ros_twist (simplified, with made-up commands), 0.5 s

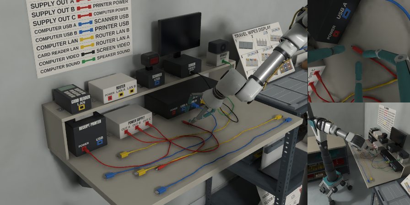R 491 -498 892, 58 -28 -77, -69 34 -64, 34, tips 0 -39 200, 13 8 199, -13 8 200. Base. Camera 107 860 1621, 35 -84 -42, -93 -38 -1

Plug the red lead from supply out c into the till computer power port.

twist: {linear: {x: 0.006, y: -0.006, z: -0.002}, angular: {x: 0.09, y: 0.26, z: 0.06}}
gripper: {position: 0.035}
thumb: {thumb_x: 0.000, thumb_y: 0.000, thumb_z: 0.000}
index: {index_x: 0.000, index_y: 0.000, index_z: 0.000}
middle: {middle_x: 0.000, middle_y: 0.000, middle_z: 0.000}
cmd_vel: {linear: {x: 0.000, y: 0.000}, angular: {z: 0.000}}
